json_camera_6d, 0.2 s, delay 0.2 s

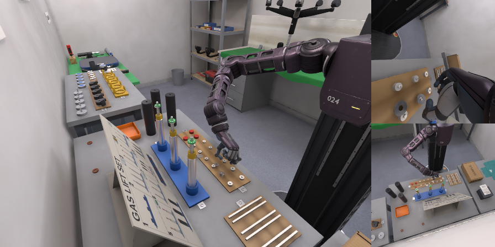R 149 146 707, -25 95 17, 80 31 -52, 18, tips 14 18 91, 14 61 91, 5 37 63, -8 34 56, -18 33 50. Base. Camera 561, -2 -84 -54
{"arm": {"position": [0.149, 0.146, 0.707], "rotation": [0.544, -0.006, 0.839, 0.800, 0.305, -0.517], "gripper": 0.018, "thumb": [0.014, 0.018, 0.091], "index": [0.014, 0.061, 0.091], "middle": [0.005, 0.037, 0.063], "ring": [-0.008, 0.034, 0.056], "little": [-0.018, 0.033, 0.050]}, "base": [0.000, 0.000, 0.000]}

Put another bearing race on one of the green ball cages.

{"arm": {"position": [0.147, 0.151, 0.709], "rotation": [0.532, -0.012, 0.847, 0.808, 0.307, -0.503], "gripper": 0.018, "thumb": [0.014, 0.018, 0.091], "index": [0.014, 0.061, 0.091], "middle": [0.006, 0.037, 0.063], "ring": [-0.009, 0.034, 0.055], "little": [-0.018, 0.033, 0.050]}, "base": [0.000, 0.000, 0.000]}
